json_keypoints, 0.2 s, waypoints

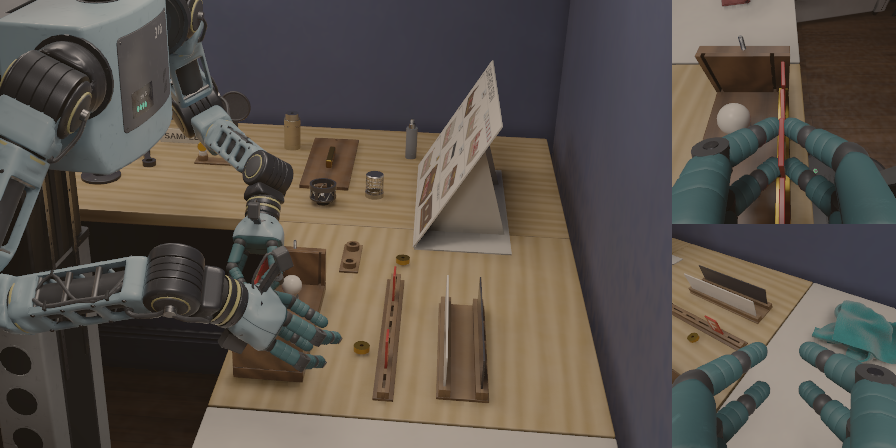R 451 -320 207, 67 47 -57, 57 -82 0, 24, tips 19 -20 131, 19 20 131, -19 20 131, -19 -20 131. L 276 -13 81, 7 -77 -63, -100 -8 -1, 0, tips 18 6 131, 19 -9 132, -19 -8 130, -19 7 130. Base. Camera 668 -1361 895, -17 88 -44, 98 19 1
{"right": {"points": [370.5, -376.1, 275.7, 438.6, -301.8, 207.0, 463.8, -337.9, 207.0], "thumb": [18.6, -20.5, 130.8], "index": [18.6, 19.8, 130.9], "middle": [-18.6, 20.2, 130.8], "ring": [-18.6, -19.9, 131.0]}, "left": {"points": [268.3, 79.7, 156.9, 266.3, -14.0, 81.4, 286.2, -12.5, 81.6], "thumb": [18.5, 5.6, 131.5], "index": [18.6, -9.3, 131.7], "middle": [-18.6, -8.4, 130.4], "ring": [-18.6, 7.0, 130.1]}, "base": [0.0, 0.0, 0.000]}

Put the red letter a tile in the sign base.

{"right": {"points": [370.5, -376.1, 275.8, 438.5, -301.8, 207.0, 463.8, -338.0, 207.0], "thumb": [18.6, -20.5, 130.7], "index": [18.6, 19.9, 130.9], "middle": [-18.6, 20.3, 130.8], "ring": [-18.6, -20.0, 130.9]}, "left": {"points": [268.2, 80.3, 152.4, 266.1, -13.4, 76.9, 286.1, -11.9, 77.1], "thumb": [18.5, -3.7, 127.4], "index": [18.6, 5.5, 125.3], "middle": [-18.6, 3.1, 125.1], "ring": [-18.6, -3.8, 124.8]}}
